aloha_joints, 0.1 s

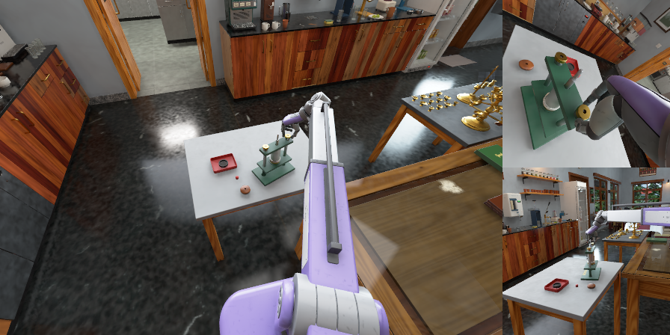R joints 24 89 277 37 -86 -85, 787 -199 232, 0 0 -100, 50 87 0, 12, tips 15 25 122, 15 68 123, 7 36 87, -9 31 78, -18 32 70. Torso joints 703. Base. Head -12 49. Camera 33 153 920, 64 -14 -76, -21 -98 0
[0.411, 1.558, 0.277, 0.641, -1.492, -1.489, 0.13, 0.015, 0.025, 0.122, 0.015, 0.068, 0.123, 0.007, 0.036, 0.087, -0.009, 0.031, 0.078, -0.018, 0.032, 0.070, 0.703, 0.000, 0.000, 0.000, -0.213, 0.855]

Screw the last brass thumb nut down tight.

[0.411, 1.558, 0.277, 0.640, -1.492, -1.489, 0.00, 0.015, 0.030, 0.121, 0.015, 0.063, 0.122, 0.006, 0.036, 0.086, -0.009, 0.031, 0.077, -0.018, 0.032, 0.070, 0.703, 0.000, 0.000, 0.000, -0.213, 0.854]
